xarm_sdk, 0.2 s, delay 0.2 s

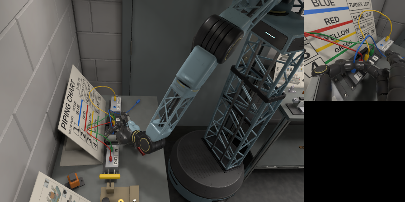R 792 16 79, 40 -79 -46, -90 -45 -1, 0, tips 0 -11 156, 30 95 176, 0 6 158, -30 103 174. Camera 958 721 955, -34 -65 -68, -92 38 9
arm.set_servo_cartesian([791.6, 16.2, 78.9, -179.3, -62.3, -64.1])
arm.set_gripper_position(0)
arm.move_thumb(0.0, -10.5, 155.6)
arm.move_index(30.3, 94.7, 176.2)
arm.move_middle(0.0, 5.8, 157.8)
arm.move_ring(-30.3, 102.7, 173.6)

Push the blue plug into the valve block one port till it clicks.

arm.set_servo_cartesian([785.6, 26.5, 88.2, -180.5, -62.4, -63.1])
arm.set_gripper_position(3)
arm.move_thumb(0.0, -15.2, 156.4)
arm.move_index(30.3, 115.2, 164.4)
arm.move_middle(0.0, 10.3, 157.5)
arm.move_ring(-30.3, 118.9, 161.9)
